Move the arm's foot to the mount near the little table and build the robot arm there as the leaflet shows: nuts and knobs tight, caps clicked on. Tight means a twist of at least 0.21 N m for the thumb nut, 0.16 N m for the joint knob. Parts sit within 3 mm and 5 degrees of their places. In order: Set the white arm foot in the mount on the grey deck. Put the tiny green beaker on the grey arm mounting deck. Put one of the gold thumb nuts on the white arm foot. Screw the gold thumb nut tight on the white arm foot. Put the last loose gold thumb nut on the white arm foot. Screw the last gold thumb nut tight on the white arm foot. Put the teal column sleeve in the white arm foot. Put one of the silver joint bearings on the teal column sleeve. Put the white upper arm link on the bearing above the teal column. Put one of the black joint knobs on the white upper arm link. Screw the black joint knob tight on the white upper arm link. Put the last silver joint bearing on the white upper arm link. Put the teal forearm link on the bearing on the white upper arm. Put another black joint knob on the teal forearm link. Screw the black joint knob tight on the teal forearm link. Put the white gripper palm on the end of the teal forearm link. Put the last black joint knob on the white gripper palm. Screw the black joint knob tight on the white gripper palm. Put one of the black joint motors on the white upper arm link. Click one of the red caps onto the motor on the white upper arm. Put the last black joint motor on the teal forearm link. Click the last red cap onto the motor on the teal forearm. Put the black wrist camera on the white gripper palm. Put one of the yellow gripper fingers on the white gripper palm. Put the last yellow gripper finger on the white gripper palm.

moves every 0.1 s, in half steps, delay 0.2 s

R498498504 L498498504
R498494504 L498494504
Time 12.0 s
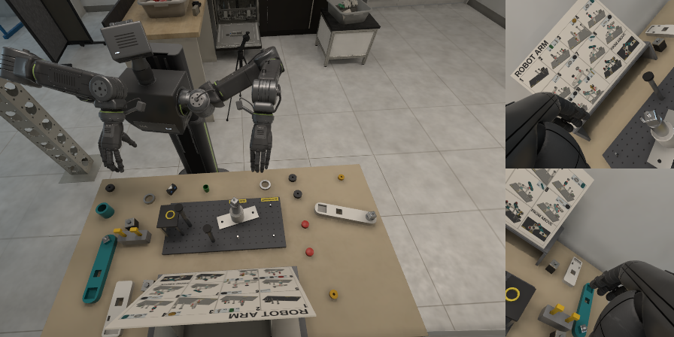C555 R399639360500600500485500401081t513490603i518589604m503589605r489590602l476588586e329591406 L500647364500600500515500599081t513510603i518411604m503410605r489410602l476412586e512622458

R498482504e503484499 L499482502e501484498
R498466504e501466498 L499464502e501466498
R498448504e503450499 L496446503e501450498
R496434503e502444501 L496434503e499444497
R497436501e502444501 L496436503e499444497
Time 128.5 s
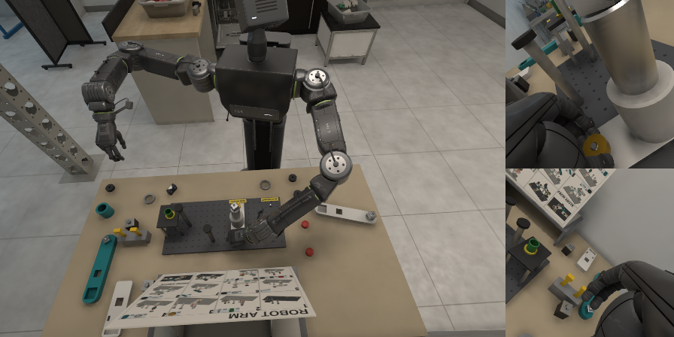C555 R381654378500600500505500400040t512513604i520565605m506565605r492534555l482533550e378619475 L480721323499599517600500506018t519476604i520443605m504447604r491464547l482465542e561650353

Lt489472487
hold
Lt488472487
R502500501t501498500i500502500m500502500 Lt493476490i499513496m501508497
R487516495500502500500t501492500i500508500m500508500 L503496504t495491498i500505499m501503499
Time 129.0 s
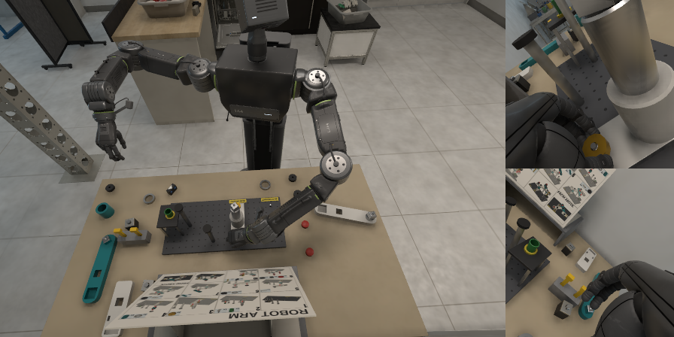C555 R381654378500600500505500400040t512513604i520565605m506565605r492534555l482533550e378619475 L480721323499598517600500508018t518476604i519443605m504446604r491464547l482465542e561650353

R471538487500504500500t500487500i500513500m500513500 Lt500501500i500499500m500499500
R451562476500506500500 L503494504t500501500m500499500
R439576470499508502500 L503492504t500502500i500499500m500498500
R431588468499508502500 L507478504t499502500i500498500m500498500
R427592466499508502500 L514464503500498500500t499505500i500495500m500496500r500500501l500500501
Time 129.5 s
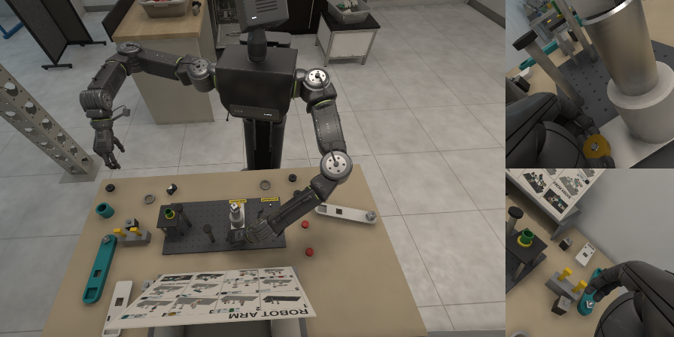C555 R375662375501600500503500400064t512501604i520578605m506578605r492534555l482533550e377620473 L480721323499598517600500508023t518478604i520441605m503444604r491464547l482465542e561649353

R425594462499508502500 L535450503497492501500t497509500i500492500m501491500r500501503l500501503
R425596462499510502500 L561442505497484501500t496507500i500494500m502490500l501502505
R425596462499510502500 L586434509496478500500i500498500m502495501r500501505l500501503e597432509
R424596464498510504500 L603428511496472498500t497502500l501502503
R424594464498510504500 L615424514496470498500t498501500r500500503l501501503
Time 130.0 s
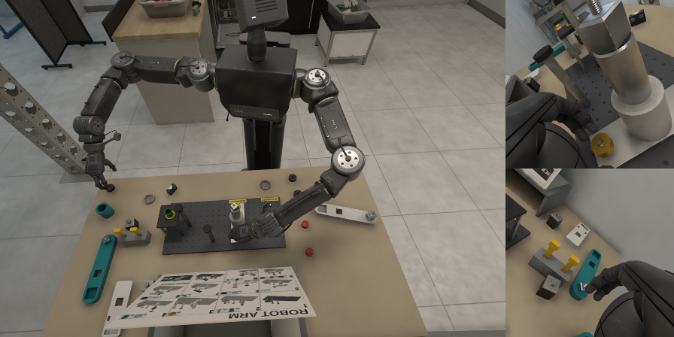C555 R359681366501600500497500400066t512500604i520579605m506578605r492534555l482533550e374625463 L486712324498599515599500513040t515486605i520434605m505433605r491465550l482466546e569644353

R426592465500510504500 L620424514496468498500m500501500
R432586466501510503500 L622424513496468498500r500500502
R439576470 L622426513496466498500l500500501
R450564475498506504500 L624426514496466498500e606458581
R458550480498506504500e510534442 L624428514496466498500e598466588
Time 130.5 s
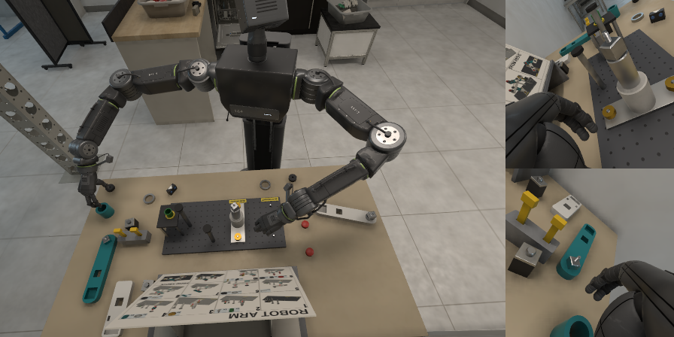C555 R344701359501600501491501400066t512500604i520579605m506578605r492534555l482533550e373634448 L510697326496599511594500535040t513487605i520434605m505434605r491466554l482467549e593629360

R473532488 L624428514497466496500r500501501
L624428514497466496500
L625430512497466496500
L625430512497466496500
R502498501 L625430512498466495500
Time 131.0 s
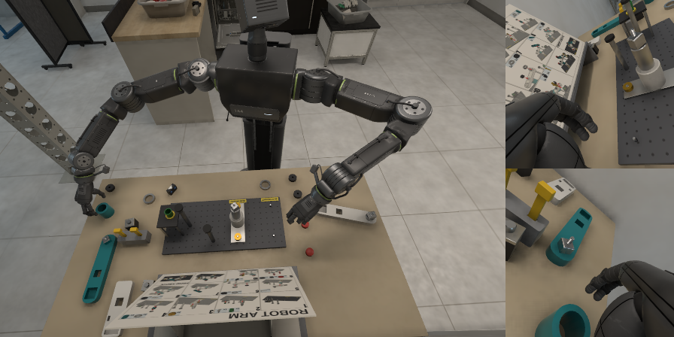C555 R337710355500600500488500401066t512500604i520579605m506578605r492534555l482533550e375641437 L536681329495600506582500557040t513487605i520434605m505434605r491466556l482467550e614623380

L625430512497466494500
L625430512497466494500
L625430512497466494500
L623432511498468495500
L619436511498468495500e512526563
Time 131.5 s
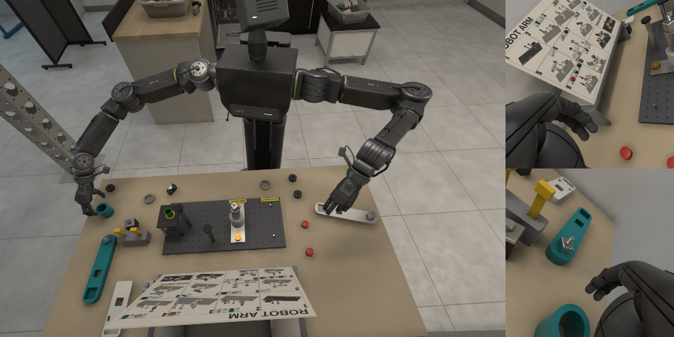C555 R337710355500600500488500401066t512500604i520579605m506578605r492534555l482533550e375641437 L561667331497600502566500575040t513487605i520434605m505434605r491467556l482467550e626626402

L605442511498472495500
L590450509498476495500
L562466508500484496500
L534482504501490498500
hold
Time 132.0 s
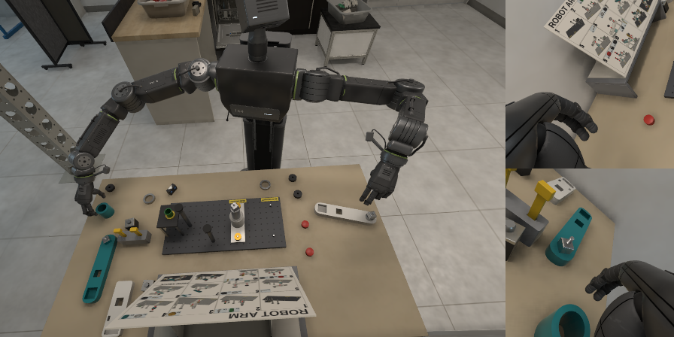C555 R337710355500600500488500401066t512500604i520579605m506578605r492534555l482533550e375641437 L584655333500600500549500587040t513487605i520434605m505434605r491467556l482467550e629631416

hold
hold
hold
L501498503
hold
R502498501
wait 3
R499516502
